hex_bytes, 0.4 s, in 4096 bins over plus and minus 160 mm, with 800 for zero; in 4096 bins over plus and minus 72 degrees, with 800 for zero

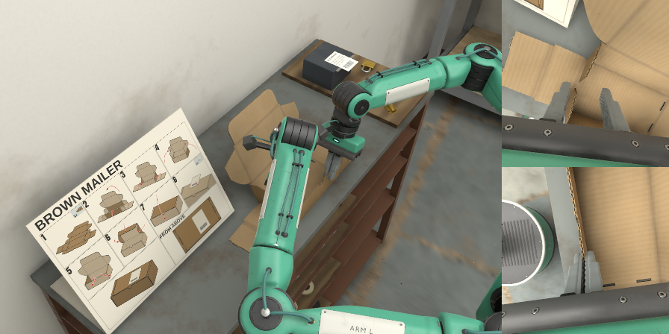R 204 1014 912, -17 95 -26, -80 2 59, 2. L 61 972 832, -18 97 17, 38 -10 92, 40. Base. Camera 1891, 0 74 68, 100 0 0

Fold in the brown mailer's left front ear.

7FC7FD7FF800800800FFF8AF8269FC8208A4964A1F800800800
